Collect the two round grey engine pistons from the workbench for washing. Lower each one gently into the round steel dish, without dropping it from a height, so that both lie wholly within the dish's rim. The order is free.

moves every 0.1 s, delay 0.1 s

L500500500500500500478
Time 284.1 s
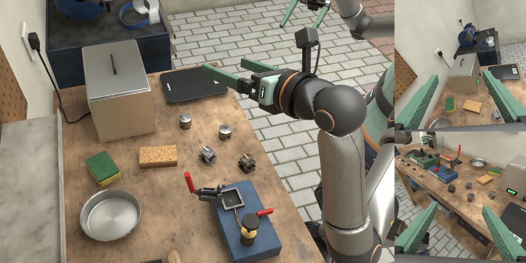C547 R572645484450546427419504558080e648672535 L512600383442526577581525553080e567651320

L498505504500499499500
L495514511500497498500
L491524520500495497500
L488531528500493496500
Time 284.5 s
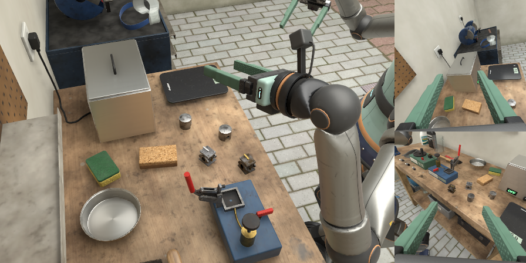C547 R572645484450546427419504558080e648672535 L510606388439527575579523556058e567654321

L486535533500491495500
L485536535500489495500
L486533533500489495500
L490527528500491495500
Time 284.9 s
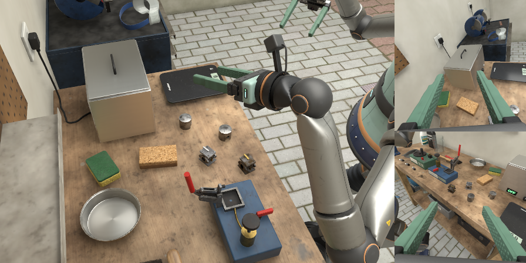C547 R572645484450546427419504558080e648672535 L504621402431532565572517567058e568654321

L493522525500491496500e499468490
L495520523500492496500
L498516516500493496500e496467497
L499512511500493496500e488493508
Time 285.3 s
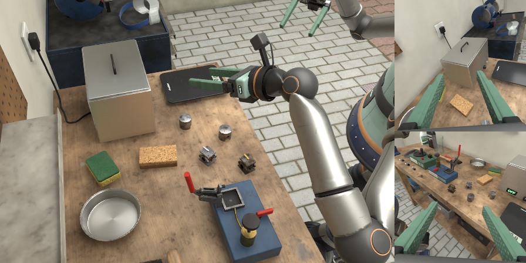C547 R572644484450546427419504558080e648672535 L502630412426537557565513575058e567640318

L500512511500494496500e481516518
L501513513500495497500e480522523
L501513513500494497500e481519524
L505518517500490494500
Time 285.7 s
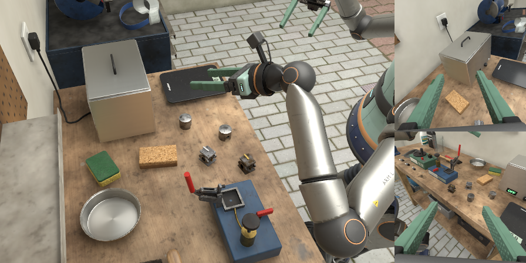C547 R572644484450546427419504558080e648672535 L502635417423540550558510581058e559647327

L511525522500486492500
L517527524499484491500
L521527522499483491500e475511554
L524527520500483491500e480500548
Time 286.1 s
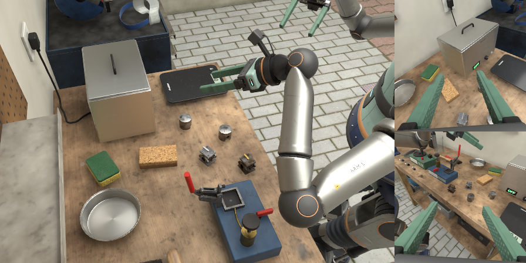C547 R572644484450546427419504558080e648672535 L509646426420551532539504592058e547655349

L526528518500483491500e483491543
L525527516500485492500e485480535
L521525514500487493500e485463521
L519525512500488493500e487453518
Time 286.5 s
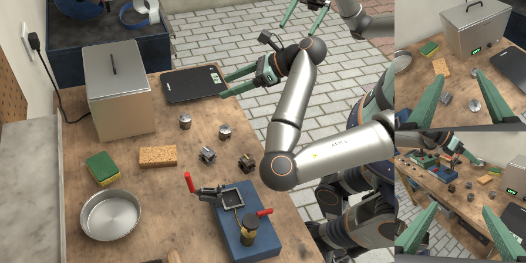C547 R572645484450546427419504558080e648672535 L519657433421560515518500598058e540646363

L522531512500486492500e491456529
L525539514500484491500e494466539
L522546513500484491500e497483537
L516550511500486492500e500494533
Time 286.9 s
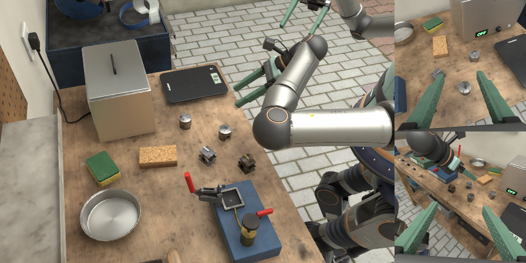C547 R572645484450546427419504558080e648672535 L529673439427569497496500600058e538632378

L507550507501489493500e501497524
L499546504501492495500e502496515
L494536501501495497500e501495508
L492525499e501493505
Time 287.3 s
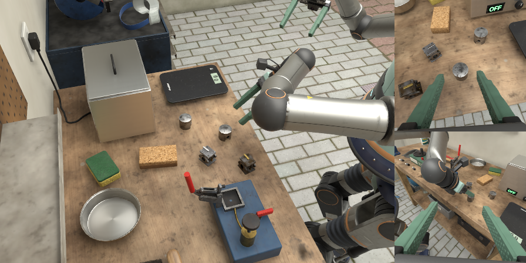C547 R572645484450546427419504558080e648672535 L529692441434574488483500598058e539630386

L495513499e500496500
Le500499499
L500500500
hold
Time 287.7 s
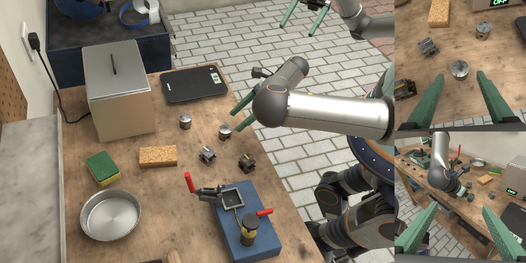C547 R572645484450546427419504558080e647672535 L528696440434574488483500598058e539629386

hold
hold
L496507499
L492514498
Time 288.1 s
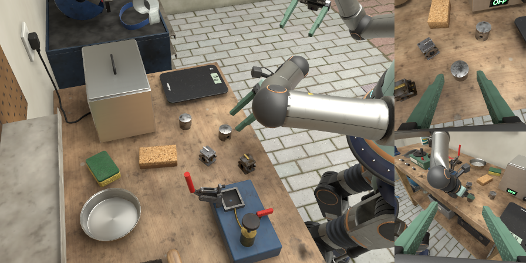C547 R572644484450546427419504558080e647672535 L528697440434574488483500598058e539630386

L488517497
L486517497
L486516498
L488513498
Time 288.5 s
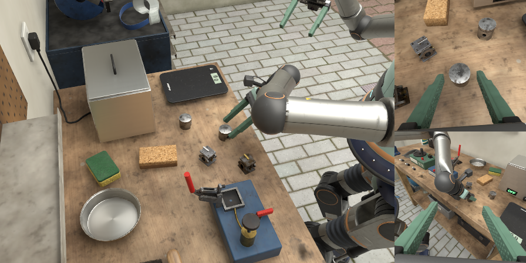C547 R572644484450546427419504558080e647672535 L522704439434574488483500598058e538633384

L492510498
L495506499
L497503500
hold
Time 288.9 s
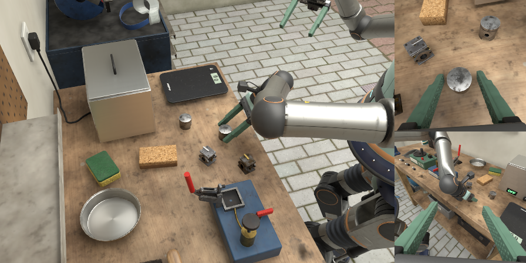C547 R572645484450546427419504558080e647672535 L519707439434574489483500598058e538635383

hold
hold
L500500500500500500470
hold
hold
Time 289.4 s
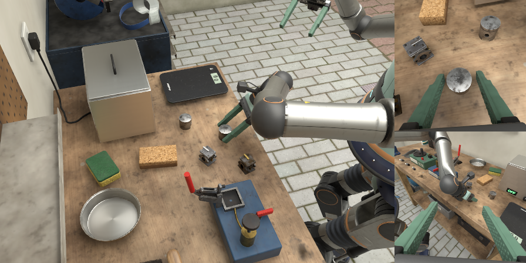C547 R572645484450546427419504558080e647672535 L519707439434574489483500598047e538635383

hold
hold
hold
L500494499
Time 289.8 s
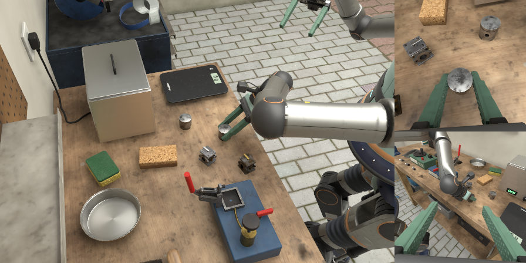C547 R572644484450546427419504558080e647672535 L519707439434574488483500598039e538635383

L499485499
L493476495500498500500e499485491
L485471487500496500500e499479484
Re500500500 L476469479500495500500e500480476
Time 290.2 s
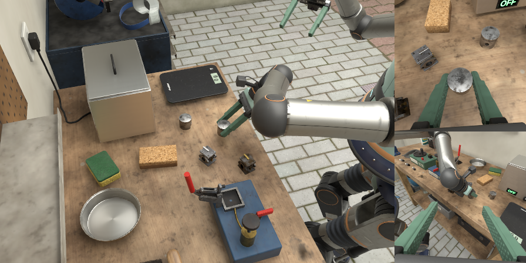C547 R572644484450546427419504558080e648671535 L516698436434574487480500598039e538629379

L470472473500495500500e501485470
L466475469499494500500e503488470
L464478466499493501500e504488471
L464484465500493501500
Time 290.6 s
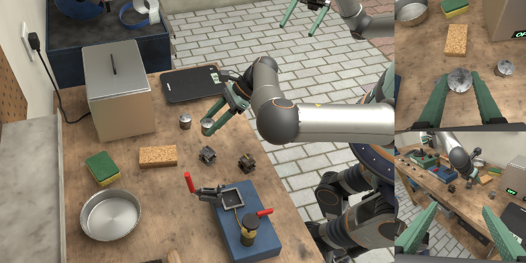C547 R572645484450546427419504558080e648672535 L502687423436574480471501596039e539623367

L462487464500493501500
L462492462500492501500
L463496462500492501500
L464499462499493501500
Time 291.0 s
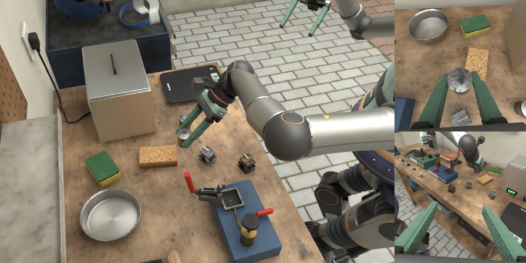C547 R572644484450546427419504558080e648672535 L485683408438574473461500592039e541623357

L464501461499493501500e503501489
L464503461500492501500
L464504461500492501500
L465505461500492501500
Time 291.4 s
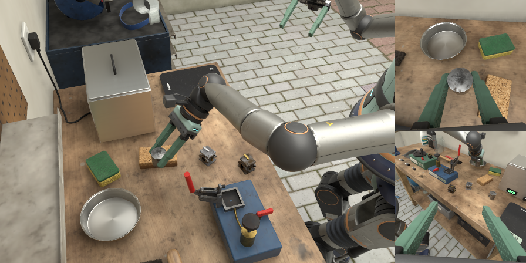C547 R572645484450546427419504558080e648672535 L469685391441573466450500587039e542624353

L464504462500492501500
L465505462500492501500
L465505463500492501500
L467506464500493501500
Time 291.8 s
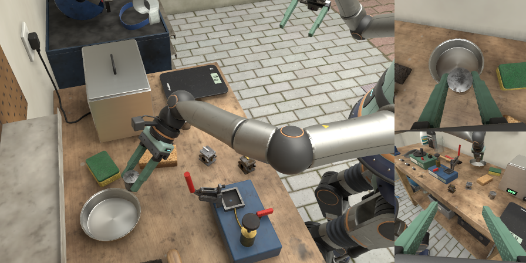C547 R572645484450546427419504558080e648672535 L453687374445572458440500580039e541628356

L469507468499494501500
L476509475499495501500
L483511484500496500500
L490509492
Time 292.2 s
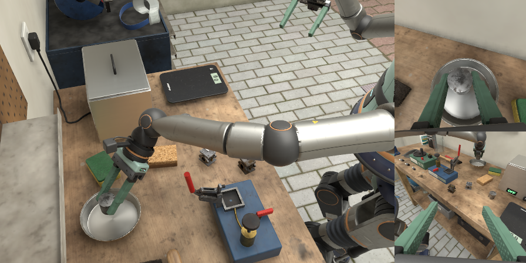C547 R572645484450546427419504558080e648672535 L442691363449572454433500574039e539634366

L496505497
hold
hold
hold
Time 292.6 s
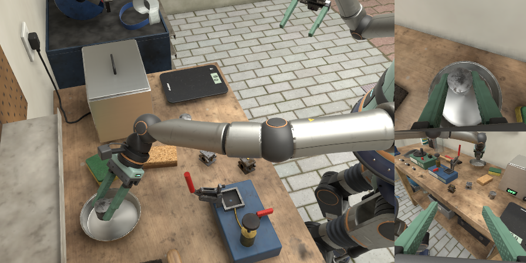C547 R572644484450546427419504558080e648672535 L441692362449572453433500574039e538635368

L497506501
L496513501
L497519502
L498520501
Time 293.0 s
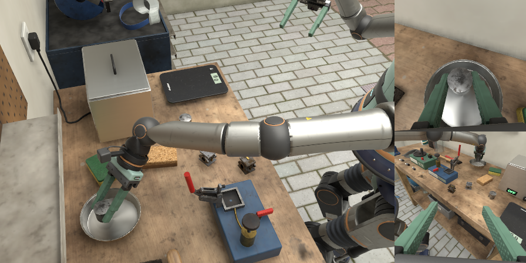C547 R572645484450546427419504558080e648672535 L440697362449572454433500574039e538639373

L500518500
L500514500
L500510500
L500507501
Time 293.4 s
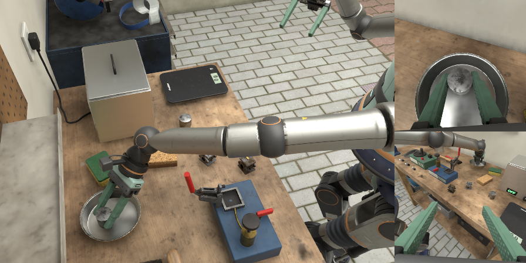C547 R572645484450546427419504558080e648672535 L440704362449572453433500574039e539644379

L500503500
hold
L500502500500500500500
hold
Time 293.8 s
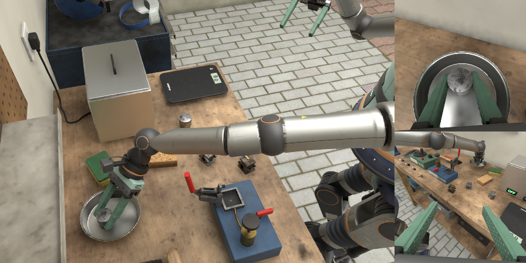C547 R573644484450546427419504558080e648672535 L439704362448572454433500574039e539645380

hold
L500500500
hold
hold
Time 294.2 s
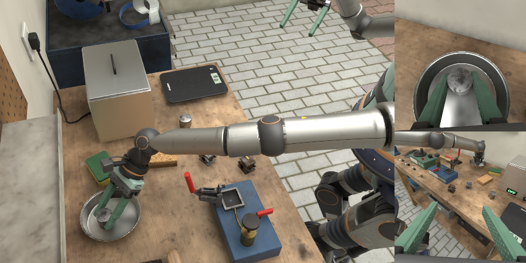C547 R572645484450546427419504558080e648672535 L439704362448572454433500574039e539644379

hold
L500501499500500500519
hold
L500500500
hold
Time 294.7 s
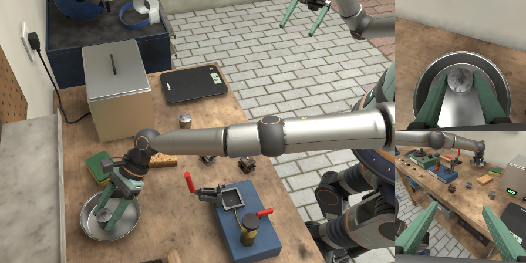C547 R572644484450546427419504558080e648672535 L439704362448572454433500574054e539645379

hold
L501492502
L504483505
L509473509
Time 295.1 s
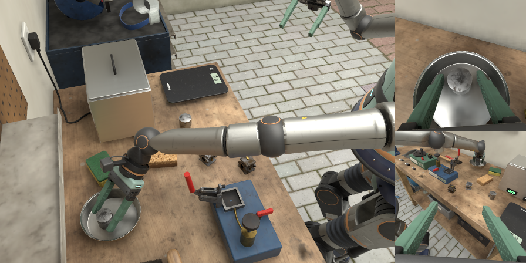C547 R572645484450546427419504558080e648672535 L440702363448572454433500574058e538641374

L514466514500501500500
L518468523500504500500
L522476533500506499500
L524486541500507499500
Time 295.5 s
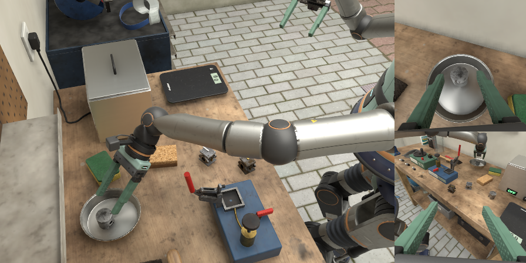C547 R572644484450546427419504558080e648672535 L447689370446572456436500577058e539630361

L525493545501508499500
L525499546501508499500
L525502546500508499500
L525504546500509499500
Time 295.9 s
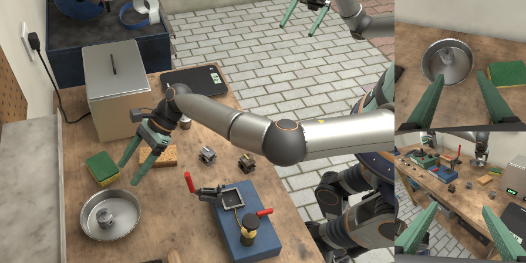C547 R572644484450546427419504558080e648672535 L458686389442572462445500584058e539628361

L525505546500509499500e498495512
L525506544500508499500
L526507545500509499500
L527507543501509499500
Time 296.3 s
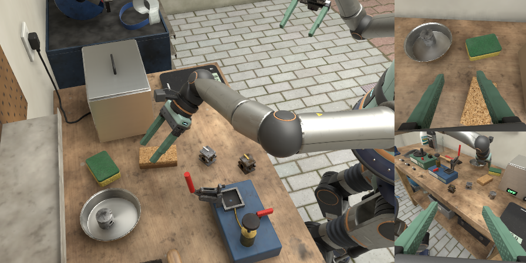C547 R572644484450546427419504558080e648672535 L469688409438573470457500590058e539627366

L527506543501508499500
L527506544500508499500
L527506544500509499500
L527506543500509499500
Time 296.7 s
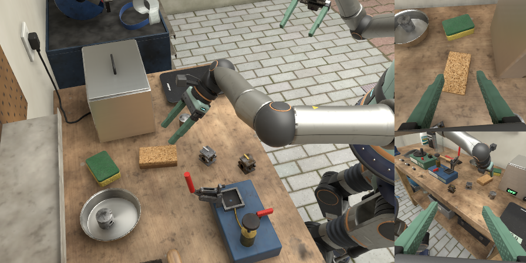C547 R572645484450546427419504558080e648672535 L481691427436574479469500595058e538628375

L528507543500508499500e501500526
L527508542501508499500
L523508537501508499500
L516508528500506500500
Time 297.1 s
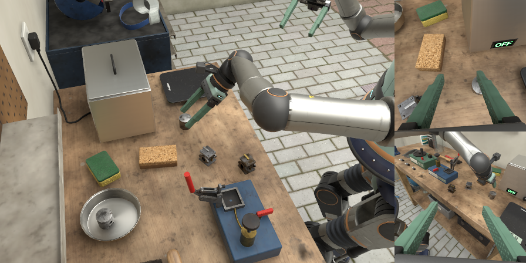C547 R572645484450546427419504558080e647672535 L493693445435575487481500598058e539629386

L510510521500505500500
L505507512
hold
hold
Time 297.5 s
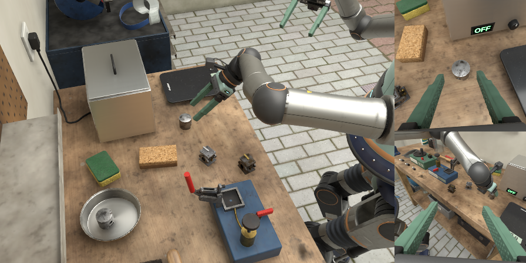C547 R572645484450546427419504558080e648672535 L497697453434575491487500599058e539631390

hold
L492510499
L485518499
L482521498
